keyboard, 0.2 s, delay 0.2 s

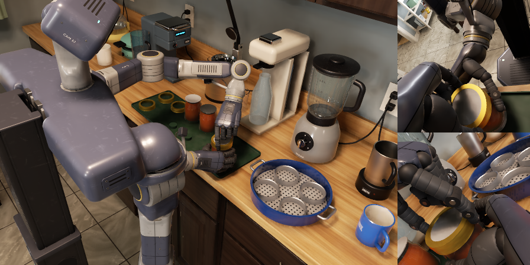R 100 767 941, 41 31 86, 90 -1 -43, 64, tips 16 5 125, 21 83 125, 4 85 125, -12 85 121, -28 81 109. L 96 723 938, 0 100 0, 35 0 94, 46, tips 17 -5 125, 14 -88 126, 6 -45 63, -10 -43 56, -22 -42 50. Base. Camera 841, 1 60 80, 100 -2 0

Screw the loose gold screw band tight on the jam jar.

R> z10 thumb 0 -5 0 index 0 6 0 middle 0 5 0 ring 0 5 0 little 0 6 0 L> z8 thumb 0 5 0 index 0 -5 0 middle 0 1 2 ring 0 1 1
